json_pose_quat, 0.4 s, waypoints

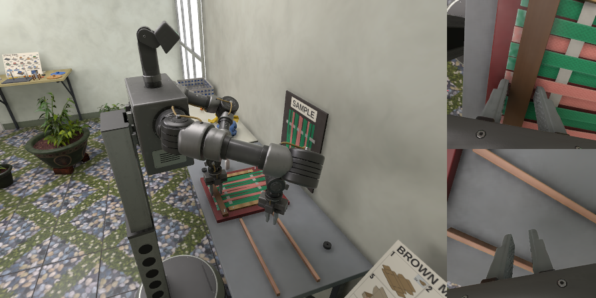R 404 -315 92, 0 0 -100, 60 -80 0, 21. L 277 11 37, 0 0 -100, 100 -9 0, 36. Base. Camera -61 -970 908, 32 80 -51, 92 -38 -3
{"right": {"position": [0.404, -0.315, 0.092], "rotation": [0.000, 0.949, 0.317, 0.000], "gripper": 0.021}, "left": {"position": [0.277, 0.011, 0.037], "rotation": [0.002, 0.739, 0.673, 0.001], "gripper": 0.036}, "base": [0.000, 0.000, 0.000]}

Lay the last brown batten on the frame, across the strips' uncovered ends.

{"left": {"position": [0.280, 0.016, 0.060], "rotation": [0.002, 0.747, 0.665, 0.001], "gripper": 0.046}}
